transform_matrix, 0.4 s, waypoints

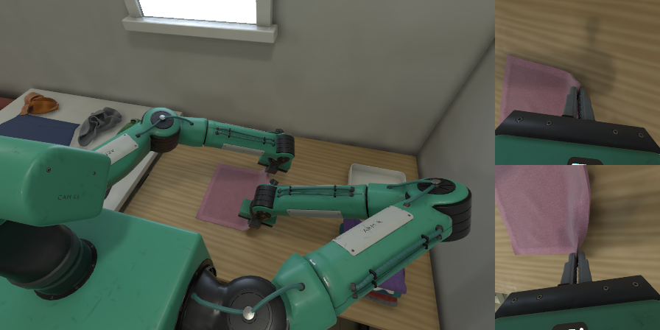R 407 -146 70, 13 27 -95, 3 -96 -27, 4. L 638 -150 71, 25 28 -93, 7 -96 -27, 4. Base. Camera 16 -287 871, 60 22 -77, 28 -96 -5
right matrix: 0.991 0.034 0.130 0.407 -0.003 -0.963 0.271 -0.146 0.134 -0.269 -0.954 0.070; gripper: 0.004
left matrix: 0.965 0.068 0.252 0.638 -0.005 -0.961 0.278 -0.150 0.261 -0.270 -0.927 0.071; gripper: 0.004
base: 0.000 0.000 0.000

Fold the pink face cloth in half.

right matrix: 0.991 0.033 0.130 0.408 -0.003 -0.962 0.273 -0.146 0.134 -0.271 -0.953 0.069; gripper: 0.000
left matrix: 0.965 0.068 0.252 0.638 -0.006 -0.960 0.281 -0.149 0.261 -0.273 -0.926 0.071; gripper: 0.000
